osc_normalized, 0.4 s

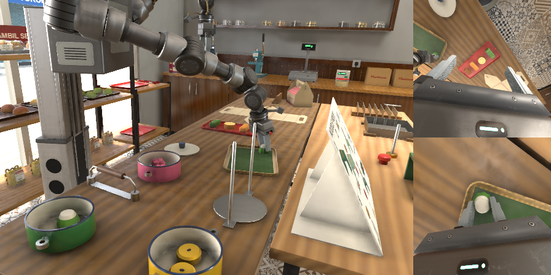R 697 6 30, 27 11 -96, 40 -92 0, 35. L 430 260 375, 0 -1 -100, -26 97 -1, 110. Camera 505 -1145 436, -4 95 -31, 100 5 3

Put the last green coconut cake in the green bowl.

[-0.129, -0.198, 0.333, 0.006, 0.009, -0.138, 0.38, 0.000, 0.000, 0.000, 0.000, 0.000, 0.000, -1.00]
